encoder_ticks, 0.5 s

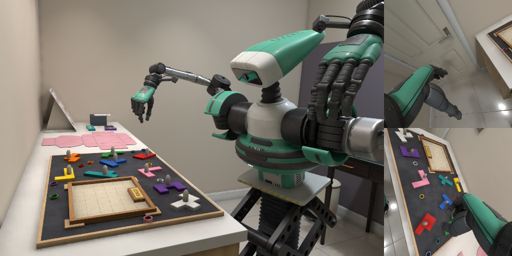R joints 77 137 -47 122 128 -71 -32, 301 -470 188, -9 -16 -98, 91 38 -14, 12, tips 15 28 124, 15 66 125, 6 43 74, -10 40 66, -21 39 59. L joints 108 81 -39 116 94 -109 33, 402 348 308, 0 0 -100, -100 0 0, 96, tips 15 12 123, 21 -106 124, 4 -106 125, -13 -107 122, -28 -104 102. Torso joints 156. Base. Camera 902 573 348, -63 -76 -16, -77 63 4
2922,3607,1516,3433,3510,1242,1689,12,15,28,124,15,66,125,6,43,74,-10,40,66,-21,39,59,3274,2970,1607,3363,3114,813,2424,96,15,12,123,21,-106,124,4,-106,125,-13,-107,122,-28,-104,102,156,0,0,2048

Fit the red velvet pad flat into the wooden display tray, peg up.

3041,3646,1367,3444,3534,1270,1645,12,15,28,124,14,66,126,6,43,74,-10,41,66,-21,39,59,3270,2973,1605,3365,3113,817,2423,96,15,12,123,21,-106,124,4,-106,125,-13,-107,122,-28,-104,102,158,0,0,2048
